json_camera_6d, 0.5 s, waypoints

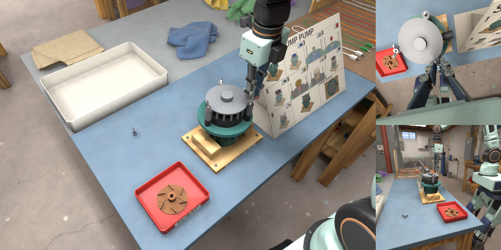R 176 -87 700, 3 64 77, 77 -50 39, 12. Base. Camera 724, -3 -65 -76
{"arm": {"position": [0.176, -0.087, 0.700], "rotation": [-0.632, -0.583, 0.510, 0.774, -0.499, 0.389], "gripper": 0.012}, "base": [0.000, 0.000, 0.000]}

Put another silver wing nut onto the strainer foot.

{"arm": {"position": [0.176, -0.084, 0.704], "rotation": [-0.626, -0.588, 0.513, 0.780, -0.494, 0.385], "gripper": 0.009}, "base": [-0.001, 0.000, 0.000]}
